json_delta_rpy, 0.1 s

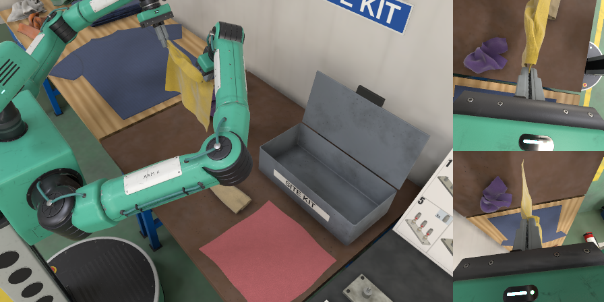R 622 -67 317, -1 50 -87, -100 1 1, 2. L 624 183 324, 0 -50 -87, -100 1 -1, 2. Base. Camera 48 -903 1012, 42 56 -71, 78 -62 -2

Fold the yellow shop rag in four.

{"right": {"position": {"x": 3.5, "y": -1.0, "z": -0.1}, "grip": 0.00}, "left": {"position": {"x": 2.9, "y": 3.1, "z": -0.3}, "grip": 0.05}}
